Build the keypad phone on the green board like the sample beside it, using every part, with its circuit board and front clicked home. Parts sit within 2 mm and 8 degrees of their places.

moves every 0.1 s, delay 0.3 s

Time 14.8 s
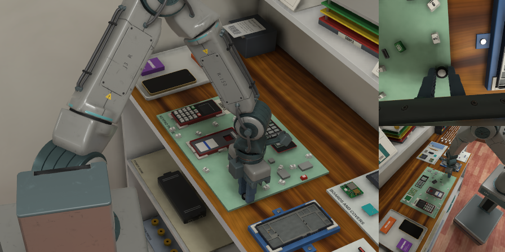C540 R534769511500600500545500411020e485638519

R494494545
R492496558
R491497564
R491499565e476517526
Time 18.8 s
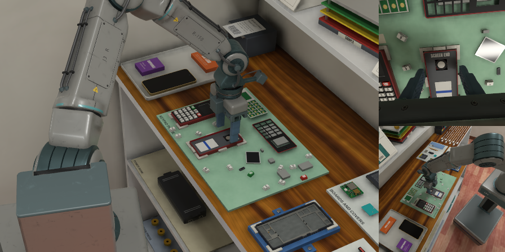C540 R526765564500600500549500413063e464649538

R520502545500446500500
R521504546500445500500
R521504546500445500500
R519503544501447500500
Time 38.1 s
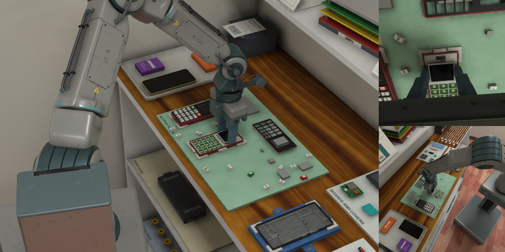C540 R525768564500600500545500411053e464651539

R500497500
R500493500
R494490501500499500466
R483490504
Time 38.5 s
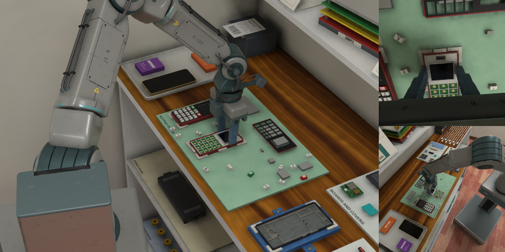C540 R525768564500600500545500411049e464651539

R467492509
R453496514
R444500517500499500500
R441502518
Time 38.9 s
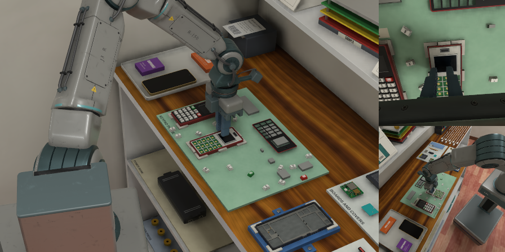C540 R521764565500600500545500411015e461649538

R448504515e465498500
R461507511e474502502
R477507507500499501500e486503502
R491506503e496503502
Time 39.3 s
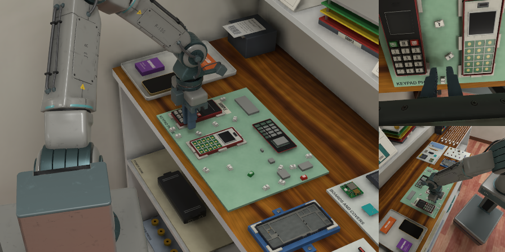C540 R498764572500600500546500411015e447645537

R498503500e500502501
Re501501501
R500500500
hold
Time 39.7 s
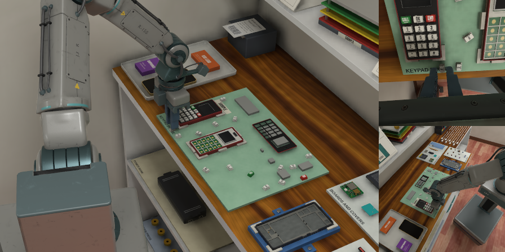C540 R490767574500600500547500412015e440646538

hold
R500505500
R500509500
R500509500
R501505500
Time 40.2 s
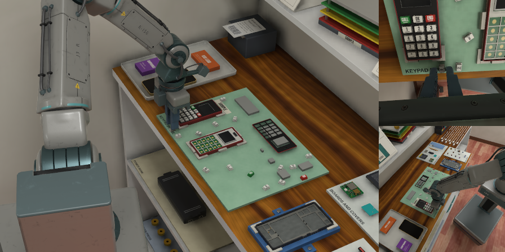C540 R490767574500600500547500412015e440646538

hold
R500501500500500500493
R500500500
hold
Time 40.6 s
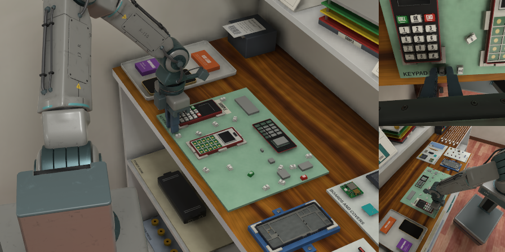C540 R490770574500600500547500412015e441648539

hold
R500499500500500500497
R500491500
R501484499500502500500
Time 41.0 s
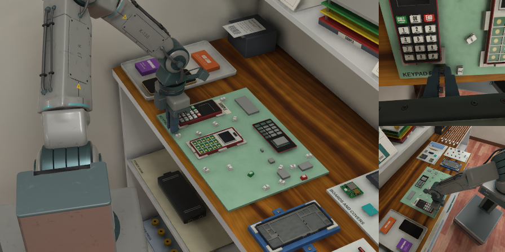C540 R490770574500600500547500412008e441648540

R504485494500511500500
R509491488500523500500
R515496480500538500500
R521497474500550500500
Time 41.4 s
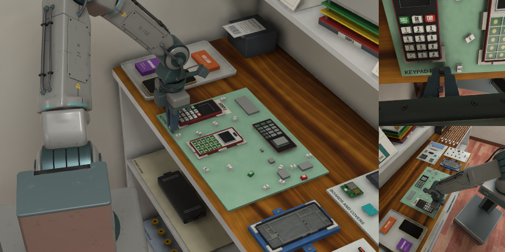C540 R490767574500600500546500411008e440646538

R523498470499555500500
R523498470499556500500e499508506
R523499471500556499500e500510507
R522500472500554499500e504510507
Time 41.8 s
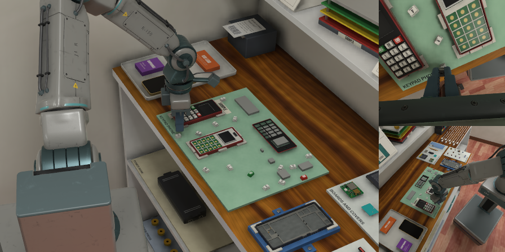C540 R496764566500600500498500400008e439645537

R518502477500544500500e505510507
R513503484500531500500
R506504492500516500500
R502503497
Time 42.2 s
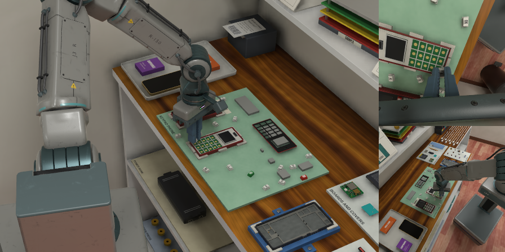C540 R505764554500600500427500431008e440648540

hold
R500501500
hold
hold
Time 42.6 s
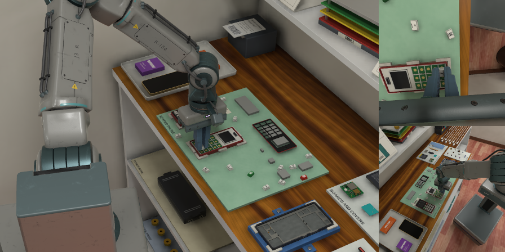C540 R509765550500600500410500455008e442651542

R500503500
R500507500
R500507500
R501505500
hold
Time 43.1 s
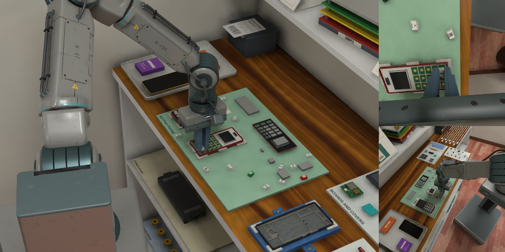C540 R508766550500600500411500455008e442651542

R500501500500500500507
hold
R500499500
R500495500
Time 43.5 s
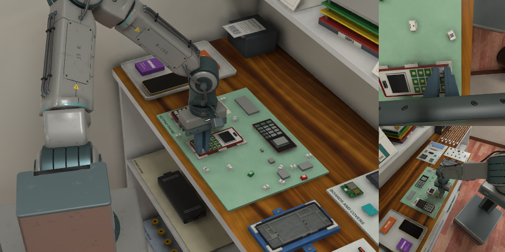C540 R509768550500600500411500455008e443652543

R502491499500501500505
R511489493500507500500
R524490486500515500500
R540493477500525500500
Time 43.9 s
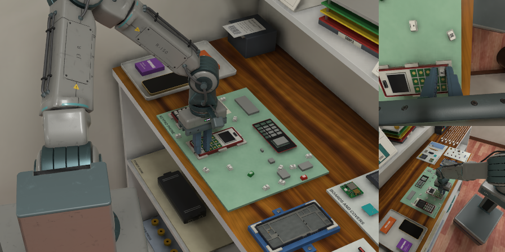C540 R509767550500600500411500455015e443652542

R552496470500532500500
R558499466500535500500e543520508
R559500466500536500500
R559503466499536500500
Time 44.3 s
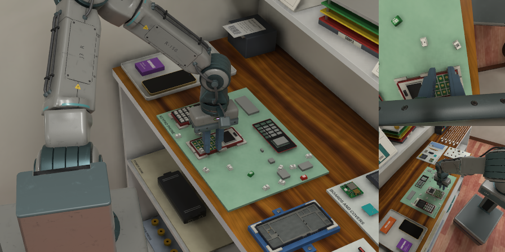C540 R518763545500600500403500474020e448652542

R557505467500535499500
R545507473500528499500
R530507482500519499500
R515506492500510500500
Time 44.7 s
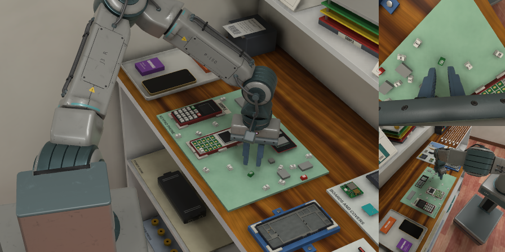C540 R542763531500600500403500525020e468661544

R505504498
R500502500
hold
R500500500
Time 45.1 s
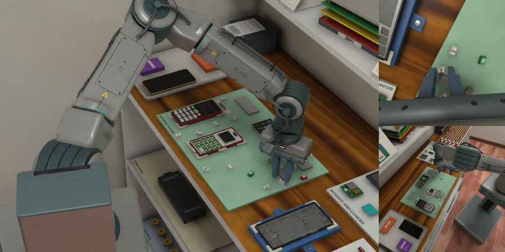C540 R556766522500600500415500553020e481667542

hold
R500500500
R500504500
R500509500
R500509500
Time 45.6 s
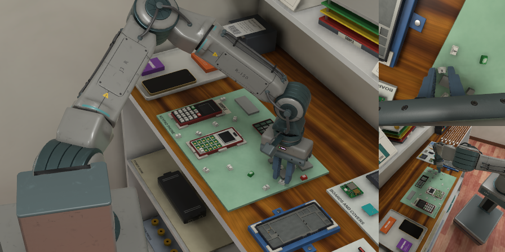C540 R556767523500600500415500553020e482668542

R500505500
R500502500
R500501500500500500491
hold
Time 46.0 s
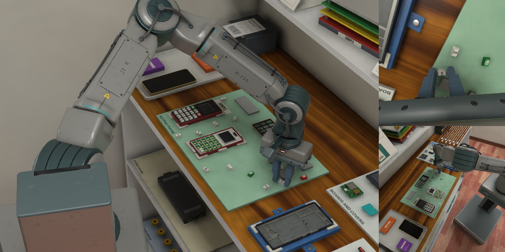C540 R556770523500600500415500553020e482669543

hold
hold
R500498500500500500497
R500491500
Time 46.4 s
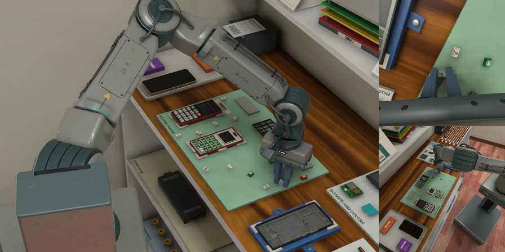C540 R556770522500600500415500553013e483669543

R499484501500498500500e493493500
R493485504500490500500
R487491508500479500500
R479495514500465500500
R473495518500454500500e478480499
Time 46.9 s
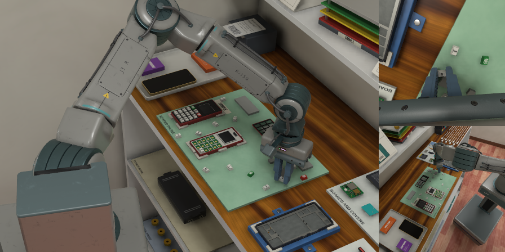C540 R556767523500600500415500552013e481668543

R469496521500449500500e476479498
R469498521500448500500e477478495
R470499520500448500500e480479493
R469499519500448501500e481480492
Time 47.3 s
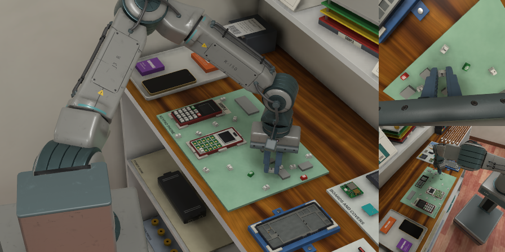C540 R549764528500600500400500509013e474661542

R469499520500448501500e482481492
R469499521500448500500
R470499521500448500500
R469500520500448500500
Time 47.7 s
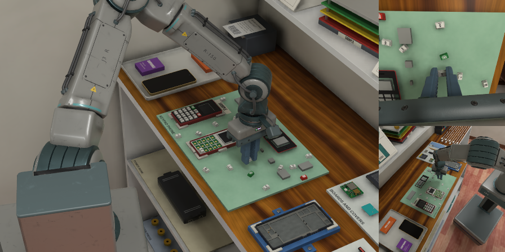C540 R536763536500600500421500439013e465652540

R470502520500448500500
R470503520500450500500
R476504516500460501500
R484503511500472501500e496497499
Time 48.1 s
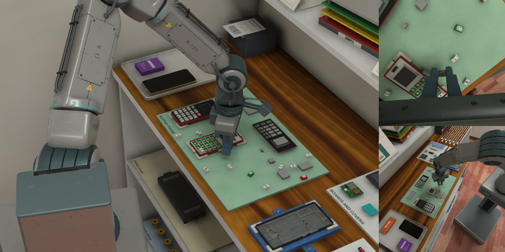C540 R523763545500600500484500401013e459644535

R493504505500485500500e497501501
R497504502e499502502
Re501501501
hold
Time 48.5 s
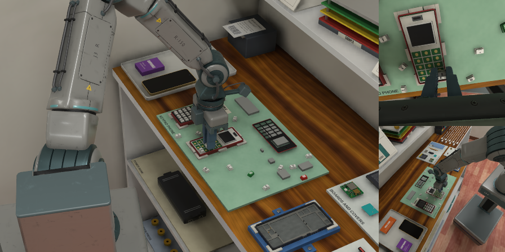C540 R513764551500600500541500409013e457641533

hold
R500504500
R500507500
R500507500
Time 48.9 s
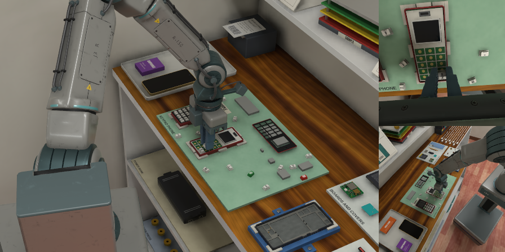C540 R512765552500600500545500411013e457641533

R500504500
hold
R500501500500500500507
hold
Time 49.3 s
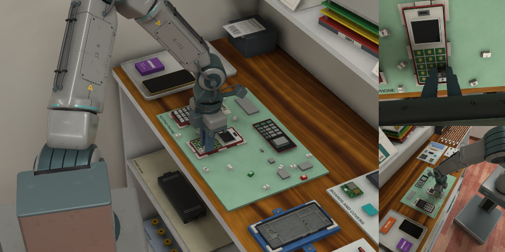C540 R512768552500600500545500411013e458642534

hold
hold
R500499500
R500495500
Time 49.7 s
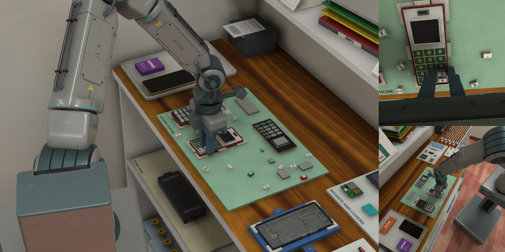C540 R512768552500600500545500411020e458642534

R501491499
R507490492
R514492484500501500500
R524496473
R530500467
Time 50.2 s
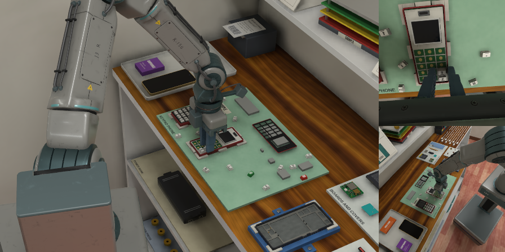C540 R512766551500600500545500411020e458641533

R527504470500501500500
R518506480
R508506490
R503504497
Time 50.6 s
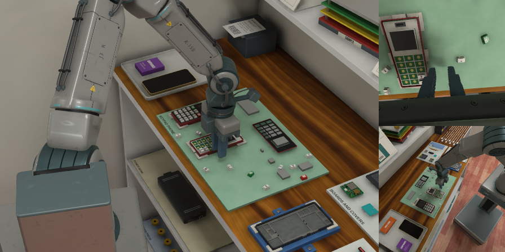C540 R521764542500600500544500410020e465639530

hold
R500501501
hold
hold
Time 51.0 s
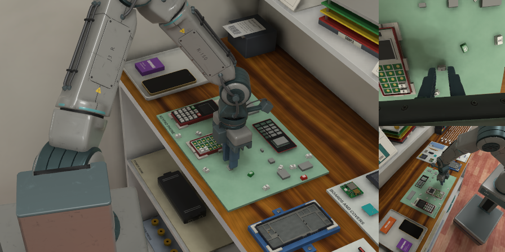C540 R526767536500600500544500410020e470640529

R500505500
R500509499
R500509499
R500505500
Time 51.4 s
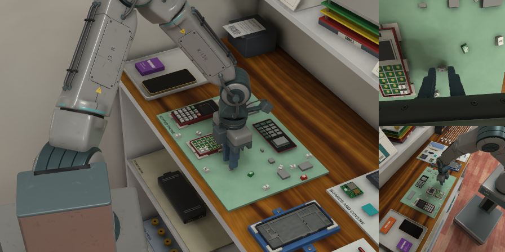C540 R526767537500600500544500410020e470641529

hold
R500500500500500500491
R500500500
hold
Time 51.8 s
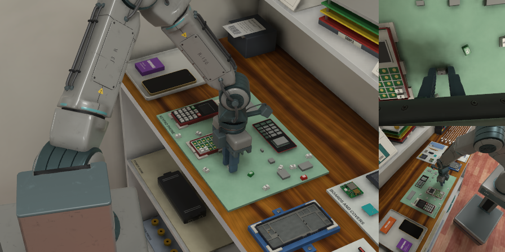C540 R526770536500600500544500410020e472642530

R500500500500500500497
R500498500
R500491500
R499484501500499500500
R497486503500489500500
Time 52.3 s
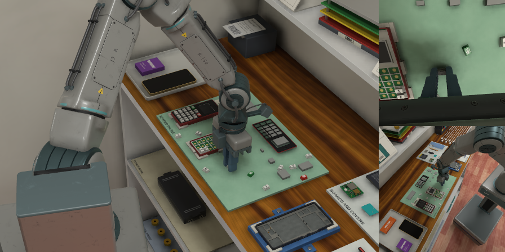C540 R526770536500600500544500410013e472642530

R494493505500477500500e496494495
R492497508500462500500
R489497512500451500500
R488497513500446500500
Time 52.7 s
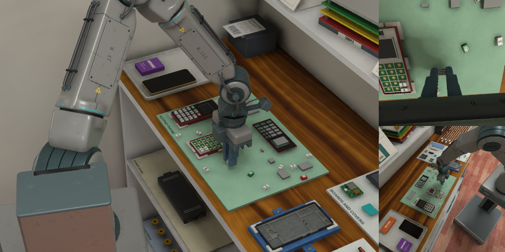C540 R525765537500600500553500415013e469639528

R487498513500445500500
R487499513500445500500
R487499513500445500500
R487499513500445500500e504496493
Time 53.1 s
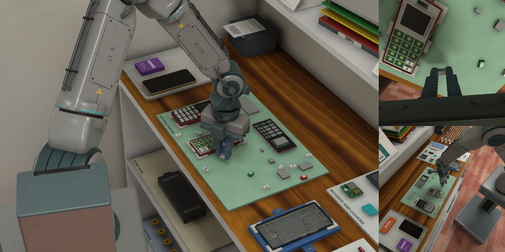C540 R521764541500600500591500459013e470636524

R487499513500445500500
R487500513500445500500
R487500513500445500500
R487500513500445500500
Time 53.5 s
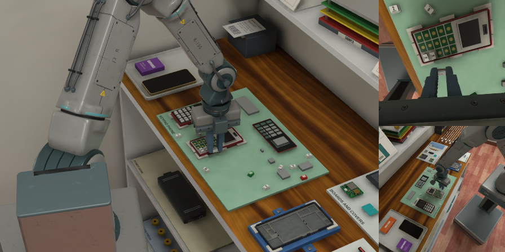C540 R516764547500600500593500536013e473633520

R486500513500445500500
R487501513500445500500
R488501512500447501500e507502498
R490502510500458501500e505502499
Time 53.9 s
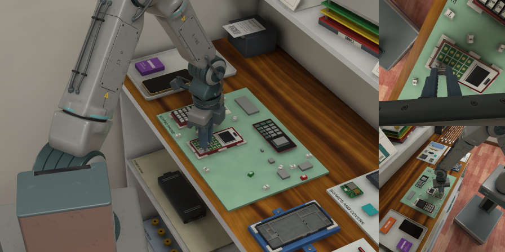C540 R510764552500600500539500592013e475632517

R492502507500470500500
R496502504500484500500
R499503501
hold
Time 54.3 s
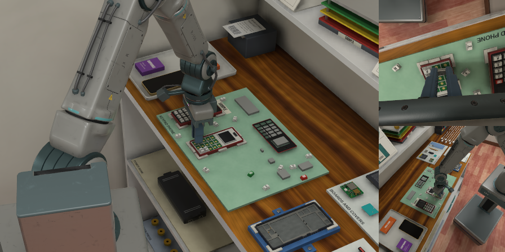C540 R505765557500600500463500593013e479633516

hold
hold
R500504500
R500507500
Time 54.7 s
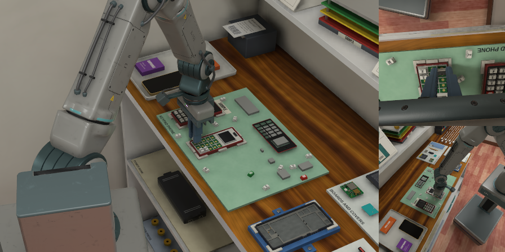C540 R504765558500600500455500589013e479633516

R500507500
R500504500
R500502500
R500501500500500500507
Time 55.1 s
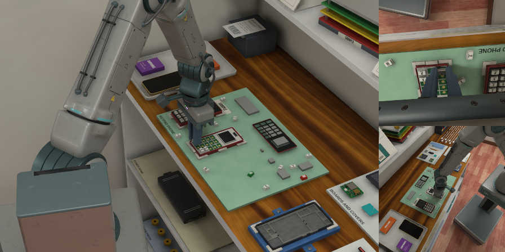C540 R504767558500600500455500589013e480634517

hold
hold
hold
R500499500
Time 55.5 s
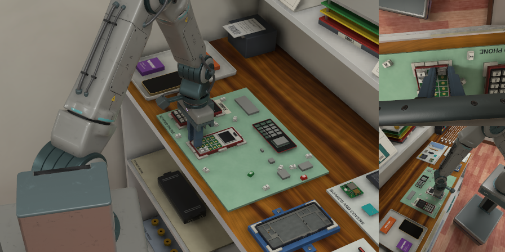C540 R504768558500600500455500589020e480635517

R500495500
R501491502500502500500
R505489512500511500500
R510491525500522500500
R517494542500536500500
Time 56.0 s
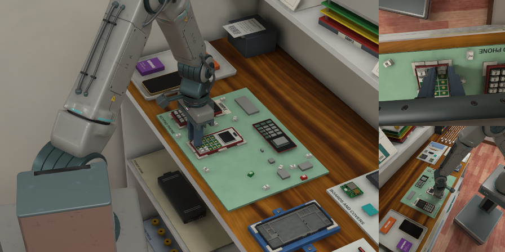C540 R504767558500600500455500589020e480635517

R523496554500547499500
R525499560500553499500
R525501561500554500500
R526503561500554500500
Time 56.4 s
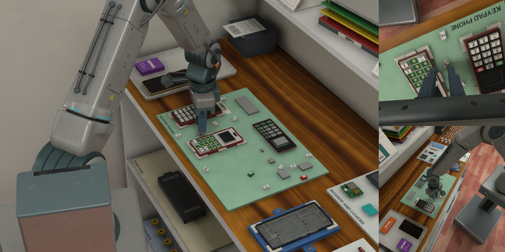C540 R511763574500600500502500600020e477640525

R525505559501552499500
R519507548501542499500
R513507533501529500500
R507506516501515500500
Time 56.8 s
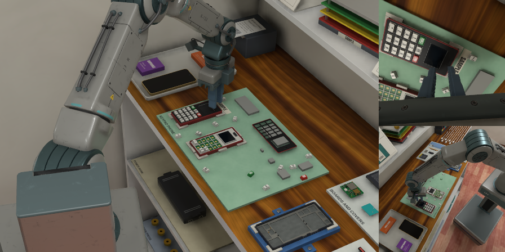C540 R520764596499600499564501577020e476653536

R504505505
R501502501500501499500
hold
R500500500500500500500
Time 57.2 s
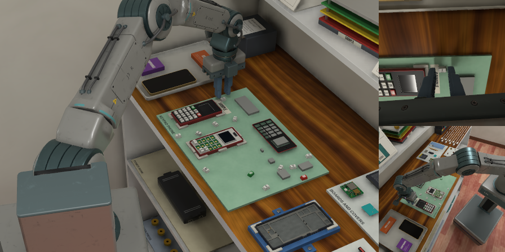C540 R524767608500600500587501549020e478669545

hold
hold
R499504500
R499508500
